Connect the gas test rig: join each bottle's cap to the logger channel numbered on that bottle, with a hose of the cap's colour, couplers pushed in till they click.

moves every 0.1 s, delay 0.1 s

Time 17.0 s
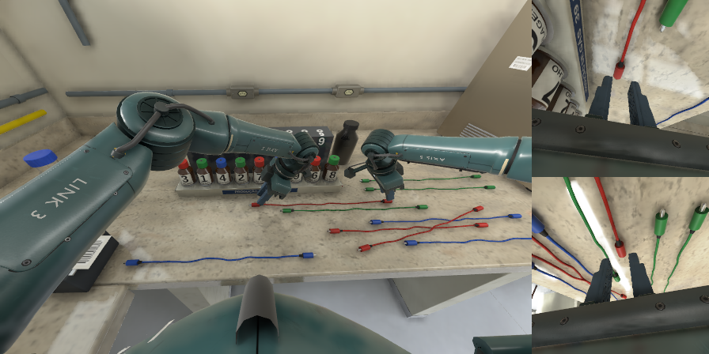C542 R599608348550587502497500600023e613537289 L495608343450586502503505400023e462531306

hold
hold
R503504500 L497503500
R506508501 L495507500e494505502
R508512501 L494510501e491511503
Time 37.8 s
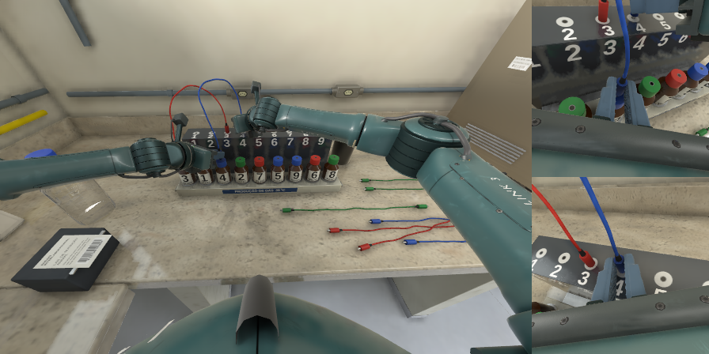C541 R480571396460550577589501546012e565542314 L463581367539549578589501454012e382542281

R499529502494500497500 L500527502493500502500
R499532503 L500530502
R499529503494500498500 L500530502
hold
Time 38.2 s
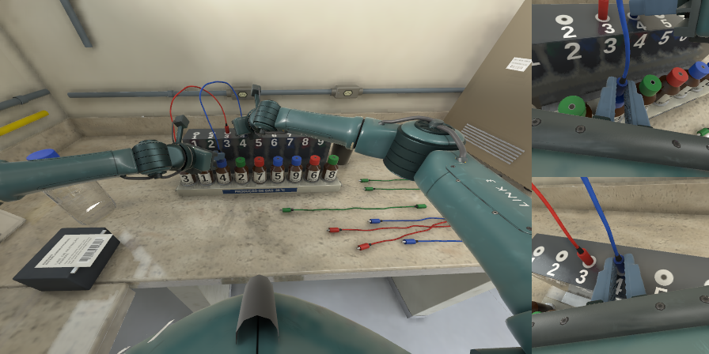C541 R480572397460550577589501546012e564543315 L463582368540549578589502454012e382543282

hold
R499522502494500498500e497500500 L500519502494500501500
R500515502495500498500e499497500 L500513501495500501500
R500508501497500499500e501496500 L500507501497500500500
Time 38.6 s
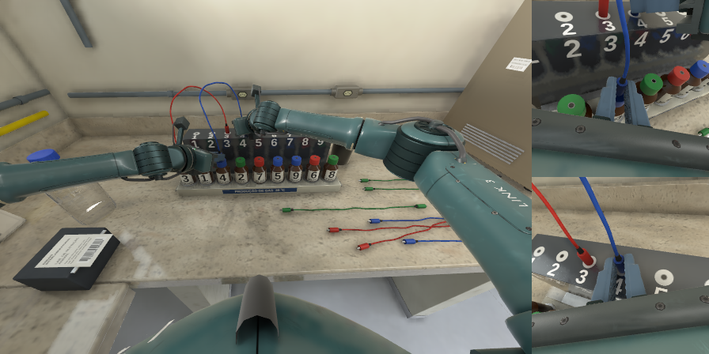C541 R480573397459549577589501546012e564543314 L463584368540549578589501454012e382544282

R500501501499500500500e502498500 L500501501499500500500
R500499500 L500499501500500500500
R500497500 L500497501
hold
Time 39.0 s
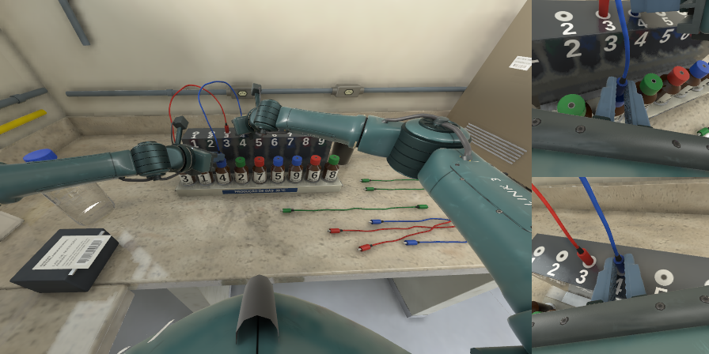C542 R480572395459550577589501546012e566541313 L463583366540549577589501454012e382543280

hold
R500497500501500500511 L500497501500500500511
hold
hold
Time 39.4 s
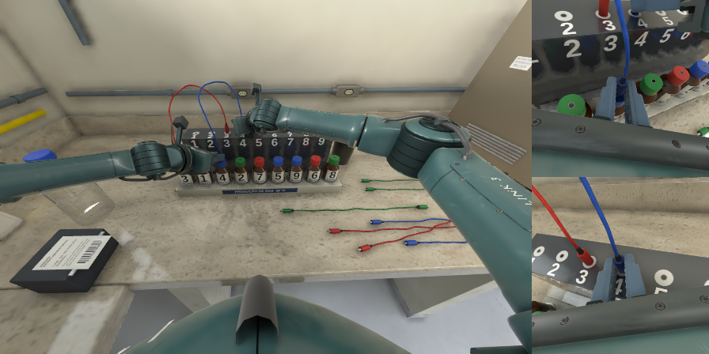C542 R480572395459550576589501546017e566541313 L463583366540550577589501454013e382543280

hold
hold
R501501499 L500500499
R501499498 L499499497
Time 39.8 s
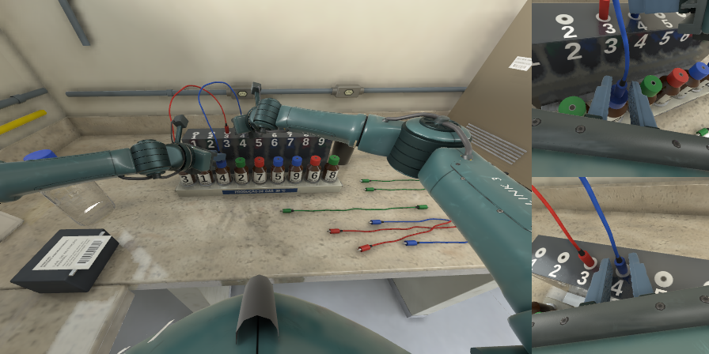C542 R480572395459550577589501546023e566541313 L463582367540549577589501454023e382542280

R503495495 L497495494
R505491490 L495491491
R510488482 L494487487
R515487473 L493485485e490489486
